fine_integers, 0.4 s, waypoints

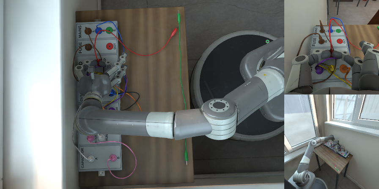R 656 -309 75, -35 -72 -60, -89 46 -3, 4, tips 0 -15 159, 30 94 176, 0 12 161, -30 94 176. Base. Camera 614 12 1373, -4 -11 -99, -90 43 -1
65590,-30855,7483,11781,-19574,6226,372,0,-1547,15903,3034,9417,17621,0,1155,16089,-3035,9406,17619,0,0,0

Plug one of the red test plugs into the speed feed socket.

65599,-30827,6933,11788,-19578,6206,0,0,158,14807,3034,9428,17612,0,-1443,14286,-3034,9417,17610,2,0,1
